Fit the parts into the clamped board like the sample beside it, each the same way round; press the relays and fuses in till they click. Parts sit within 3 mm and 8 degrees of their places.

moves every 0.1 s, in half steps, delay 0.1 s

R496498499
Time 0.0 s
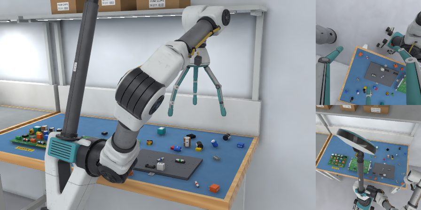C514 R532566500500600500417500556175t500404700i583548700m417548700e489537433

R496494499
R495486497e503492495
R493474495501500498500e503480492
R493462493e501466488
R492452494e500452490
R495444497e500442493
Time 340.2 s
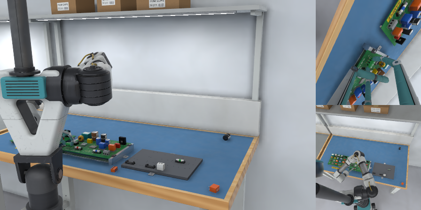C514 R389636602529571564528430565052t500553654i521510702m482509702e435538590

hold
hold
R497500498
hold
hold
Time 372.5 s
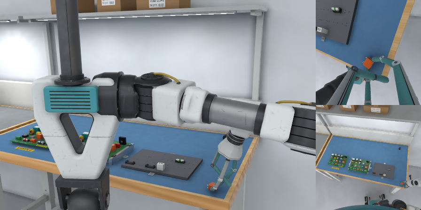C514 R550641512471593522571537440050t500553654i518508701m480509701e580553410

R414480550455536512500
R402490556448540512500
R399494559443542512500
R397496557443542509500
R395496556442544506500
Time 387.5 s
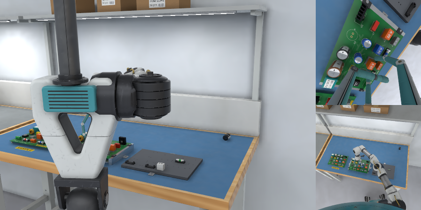C514 R421632607489596476457474413061t500553654i525514700m475514700e478551549

R498472496504498498500
R494476488515498493500
R489482480528498488500
R487486476536498483500e553442505
R485488475536498486500
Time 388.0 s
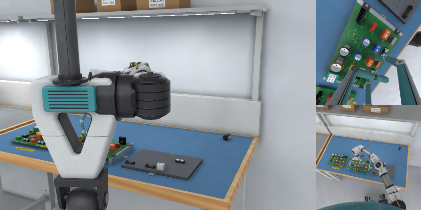C514 R421627606493598483458481411061t500553654i525514700m475514700e484544550

R488492482526498491500
hold
hold
R498498496501500498500
hold
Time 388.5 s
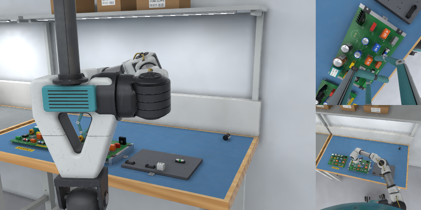C514 R420626604499600500458499409061t500553654i525514700m475514700e490536551

hold
hold
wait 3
R497498501
hold
hold
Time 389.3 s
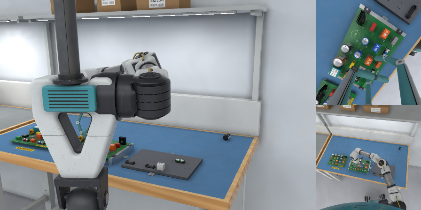C514 R420626604500600500458500409061t500553654i525514700m475514700e489536551

hold
Ri493496500m507496500
Ri496498502m504498502
Ri496498501m504498501
Ri495497501m505497501
R498498499i493496500m507496500
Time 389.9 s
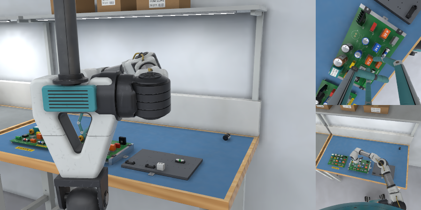C514 R420626605500600500458500409055t500553654i521512701m479512701e489536551

Ri493496499m507496499
Ri493496499m508496499
Ri493496499m507496499
Ri493496499m507496499
hold
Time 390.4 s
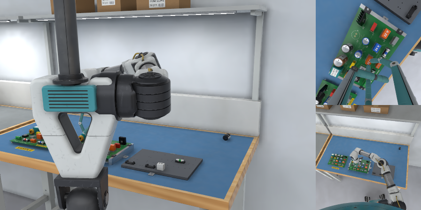C514 R420626605500600500458500409038t500553654i510506700m490506700e489536551

hold
hold
R499504497
R499508497
hold
hold
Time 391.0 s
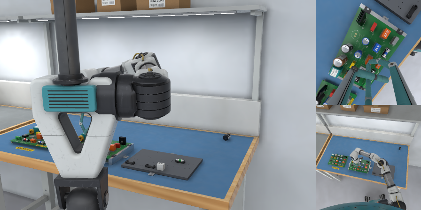C514 R420627605500600500458500409032t500553654i506503700m494503700e489536551

hold
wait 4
R497502498
R497508498
R497512498
R498516499i499500500
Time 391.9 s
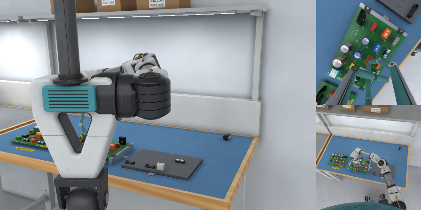C514 R420628605500600500458500409032t500553654i506503700m494503700e489537551

R498520499i498501500
R498524499
R498528499m500502501
R498530499m500501501
R500530500
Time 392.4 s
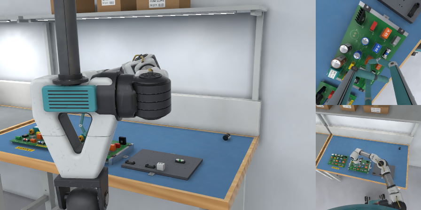C514 R420629604499600500458500409031t500553654i507502699m495502698e489538551

R497530501
R500526500
Ri499501501
Rm500501501
hold
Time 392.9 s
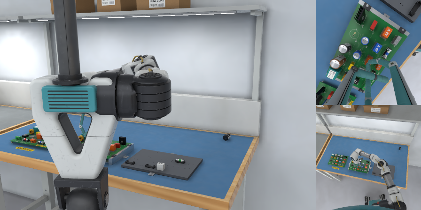C514 R419630604499600500458500409030t500553654i505502697m495501697e488539551

hold
R515488503501500498500
R534456507503502495500
R573450514507502493500
R605458517512504494500i500499499m501500500
R628480518513504492500
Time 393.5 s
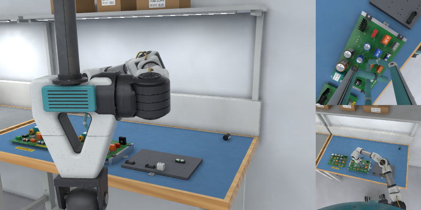C514 R427625607502600503457503410031t500553654i505503699m494503699e493535551

R599492515
Ri499500500
hold
R497498498
R498498499
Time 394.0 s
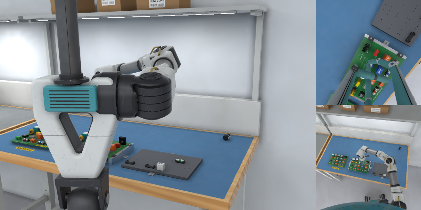C514 R442624609505600507456509411031t500553654i506502699m494503699e507530550

R546498507505500496500
R610500520512502494500
R653500528517504490500
R662502530517504490500
R650504526516504491500
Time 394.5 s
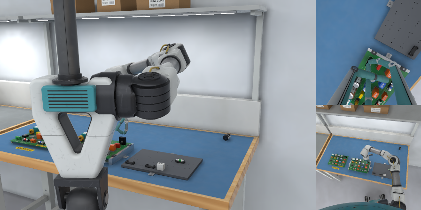C514 R460624614509599514455516412031t500553654i506502699m494503699e516528547

R643504526514502490500
R640504526514502490500
R640502526514504490500e572492467
R640504526514504490500
R638504525516504491500
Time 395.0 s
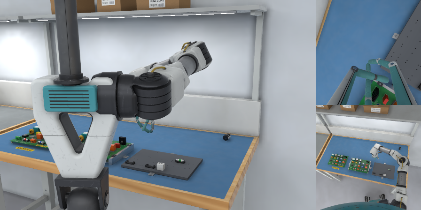C514 R491625620515596524455528415031t500553654i506502699m494503699e535526541

R640504526517504490500
R641504525517504490500
R641504525514504490500
R640504526514502490500
R640504526516502491500e550514467
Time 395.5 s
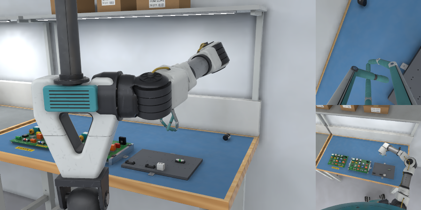C514 R522626627522592534455540420031t500553654i506502699m494503699e549526533

R641504525516502491500
R641502525516504491500
R640504526516504491500
R640506526516504491500e542544471
R640504526517504490500
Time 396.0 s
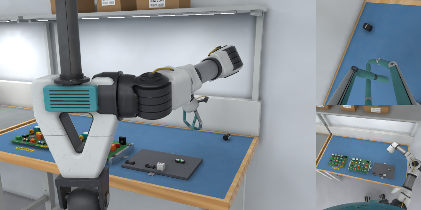C514 R552627634528586543456551426031t500553654i506502699m494503699e559529526

R639504524516504491500
R637504524516502491500
R622504521515502493500
R602504517513502492500
R577508512
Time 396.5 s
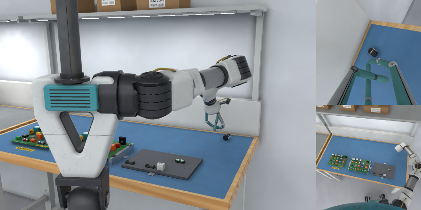C514 R581629640533580551457560433031t500553654i506502699m494503699e566537520

R555514509508502496500
R531514504
R513508502504500498500
hold
hold
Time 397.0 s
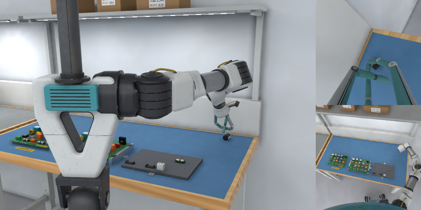C514 R592631642535577554458564436031t500553654i506502699m494503699e567542520

hold
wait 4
R495494497
hold
R495494497
hold
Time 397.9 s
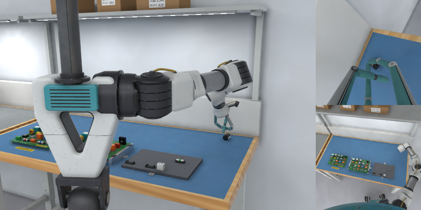C514 R591631643535577554458564436031t500553654i506502699m494503699e567542520

hold
Ri506504500m494504499
hold
Ri507504500m494504500
Ri508505500m492505501
Ri508505501m491505501
Ri509505501m491505501
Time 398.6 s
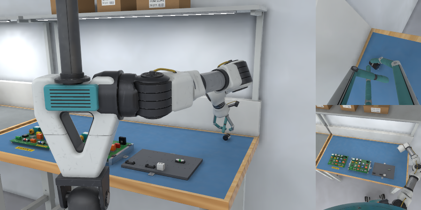C514 R591631643535577554458564436043t500553654i514508699m487508699e567542520

Ri508505501m492505501
Rm495503500
Ri503502500
hold
hold
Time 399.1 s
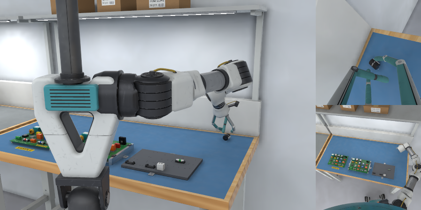C514 R591631643535577554458564436061t500553654i525514700m475514699e567542520

R497510501
R497524505500498500500
R496534509
R498534510500498500500
R497532508500498500500
R497526505
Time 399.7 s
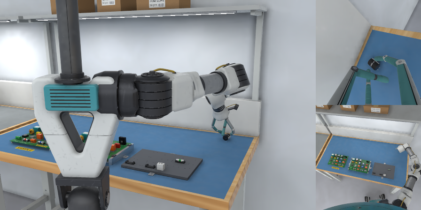C514 R591636644535577554459564435061t500553654i525514700m475514699e565545522

R497522501
R497516498
hold
hold
hold
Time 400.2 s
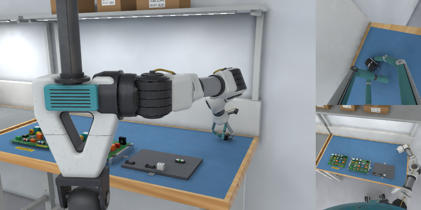C514 R591642645534577554459564435061t500553654i525514700m475514699e563549523

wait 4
Ri494496501m506496501
hold
Ri493496501m507496501
Ri491495500m508496500
Ri490496499m509496499
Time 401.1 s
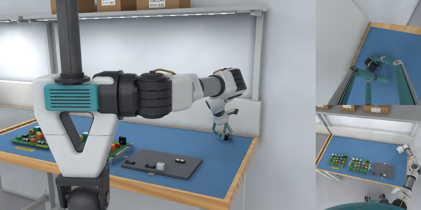C514 R591642645534577554459564435053t500553654i520511701m480511701e563549523

Ri490496498m510496498
Ri491499498m510498498
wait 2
R497488498
R495480494500502500500
R490472479495516507500
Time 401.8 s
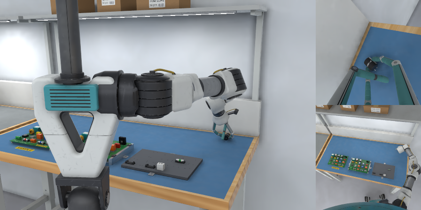C514 R591642645534577554459564435050t500553654i519509702m481509702e563549523

R484472460491532513500
R478476441489552519500
R472482427486568520500e482470519
R471488419485578519500
R469490415485582514500
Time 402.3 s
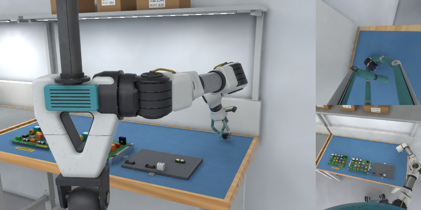C514 R589638636539583541438556445050t500553654i519509702m481509702e563543523

R467492414487582508500
R467492414488584504500
R467494414490584498500
R469494415491584492500
R466496416493582485500
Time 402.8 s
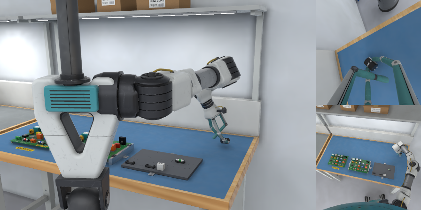C514 R583637617547588507413548487050t500553654i519509702m481509702e557539529

R467496418494580481500
R469498425495572479500e463534528
R472500435496560478500e467536526
R479508446496546481500e471532521
R482516459497534483500e470528518
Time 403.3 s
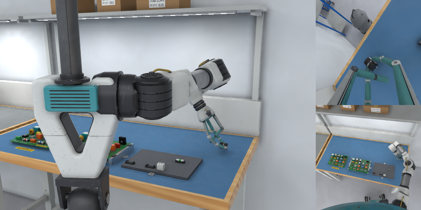C514 R578637598553581475425558531050t500553654i519509702m481509702e550542534

R489518473498522489500e477530516
R494516488
R497514493
R499510497
hold
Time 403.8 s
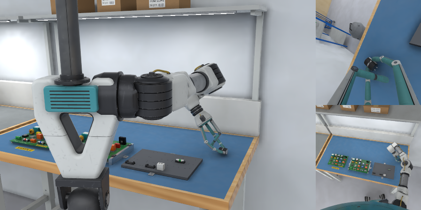C514 R576641593554577465435564541050t500553654i519509702m481509702e547547536

hold
R497498498
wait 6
R499496497
hold
hold
Ri508505500m492505500
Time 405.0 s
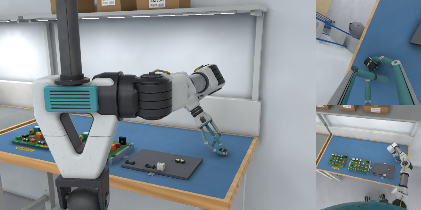C514 R576642593554577466435564541050t500553654i519509702m481509702e546547537

Ri507504500m493504500
Ri508504499m493504499
Rm496502499
Ri500501499m500501499
Ri498501499m501501499
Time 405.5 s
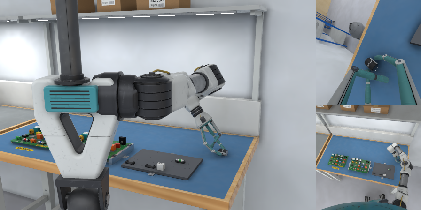C514 R576642593554577466435564541062t500553654i526514701m474514700e546547537

hold
Ri499500499m501500499
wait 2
R502470494506500509500
R507448490512500518500
R518440481524500539500
R525454474534500556500
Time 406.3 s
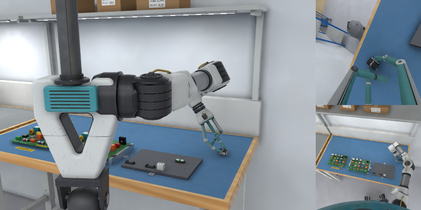C514 R576637592550581469432559543061t500553654i525514700m475514699e550544534

R531468470543500568500
R533474470546500574500
R531476470546500574500
R531480470546500571500
R527486475543500564500
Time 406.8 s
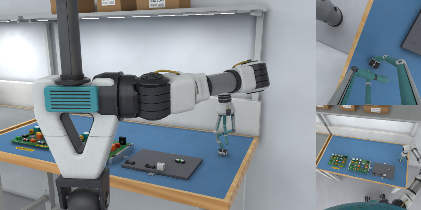C514 R580633588504600497415505553061t500553654i525514700m475514699e577540506

R525496478537500555500
R519510484528502541500
R511522488519502528500
R505520493512500518500
R501510496506500509500
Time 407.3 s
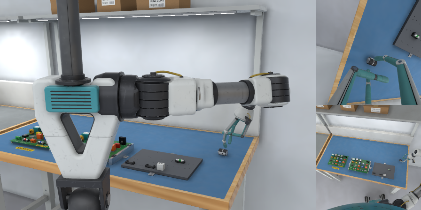C514 R582634586471594519421465550061t500553654i525514700m475514699e586548486

hold
hold
hold
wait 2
R493508503
R490520508501502498500
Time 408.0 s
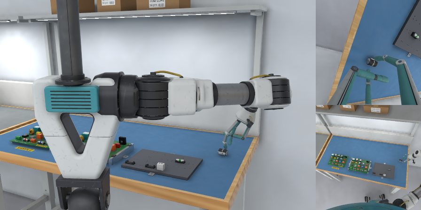C514 R583635586468593520422462550061t500553654i525514700m475514699e587549485

R486530513
R487530515
R489528512500502500500
R490524508
R493518503
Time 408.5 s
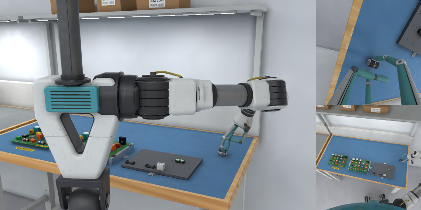C514 R581642589469593520422463550061t500553654i525514700m475514699e586552488

R496514499
hold
hold
R497498498
hold
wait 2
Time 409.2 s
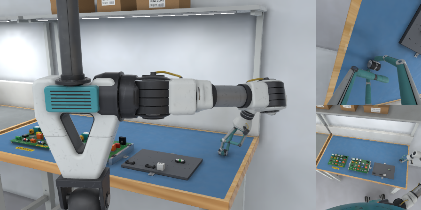C514 R580644590469593521422463551061t500553654i525514700m475514699e585553489

hold
Ri493497501m506497501
hold
Ri493496501m507497501
Ri492495500m508496500
Ri491494499m509496500
Ri491495498m510496499
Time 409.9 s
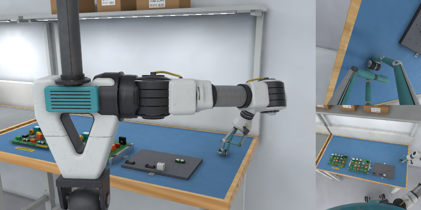C514 R580644590469593521422462551052t500553654i519510702m480511701e585553489

Ri491497498
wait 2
R498492499i491499498
R496482499501498498500
R485470504509486497500
R470462508518472495500e505488493
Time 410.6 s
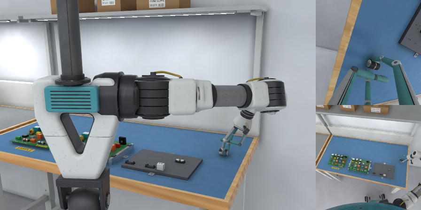C514 R580643590469593521422463550051t500553654i519509702m481509702e585553489

R451468515530454492500
R439478518537440489500
R431486523542432485500
R427488525546430483500
R426488526547432481500
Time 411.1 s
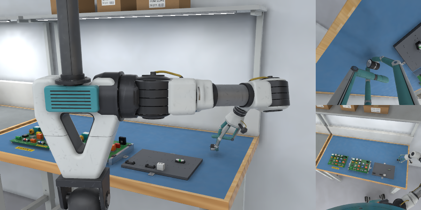C514 R570638594466589530408462508050t500553654i519509702m481509702e587551486

R425488524548432480500
R425486524549432478500
R425488524550434474500
R424488525551436472500
R422486524551436472500
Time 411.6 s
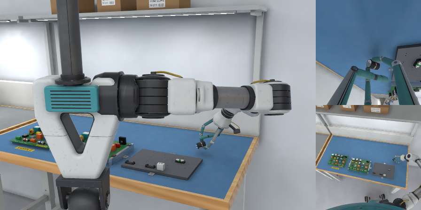C514 R554636601462582542413484453051t500553654i519509702m481509702e587553483

R422488521550438469500
R422486521552438468500
R422488521553440466500
R422488521554442464500
R422488521553444462500
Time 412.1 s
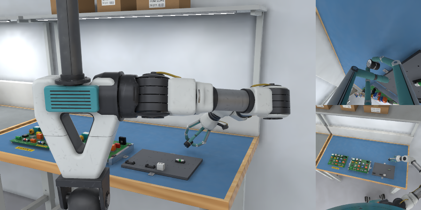C514 R538633607458573553444526421051t500553654i519509702m481509702e587557483

R420488520553446462500e494518508
R419486519555448460500
R420488517554450457500
R420490517555452456500
R424494515552454456500
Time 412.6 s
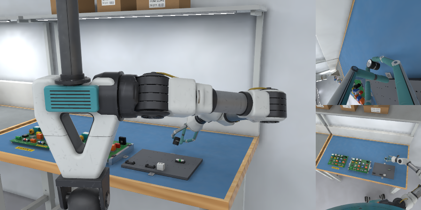C514 R522631612455563564489567426051t500553654i519509702m481509702e585560485

R430498513547460460500
R439500511541468465500
R454510507533476474500
R465518505523482482500
R479516502512490489500
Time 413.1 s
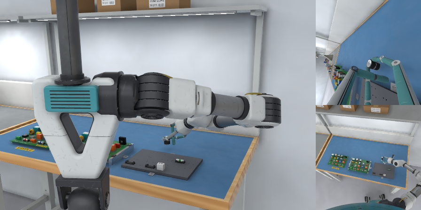C514 R509631615453554570525584452051t500553654i519509702m481509702e583565489

hold
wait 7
R494496498
hold
hold
hold
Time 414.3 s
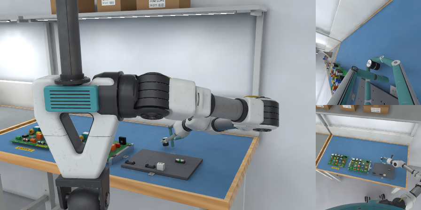C514 R508633616453553571529585456051t500553654i519509702m481509702e582568490

R495506497
R496514495
R496518495
R496514495
hold
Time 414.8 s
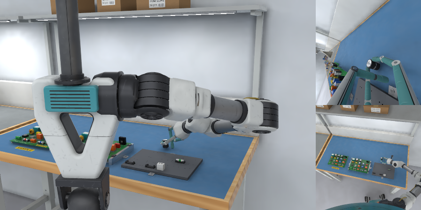C514 R508636616453553571529585456051t500553654i519509702m481509702e582570489

hold
hold
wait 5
R497498498
R499498494
R502498490
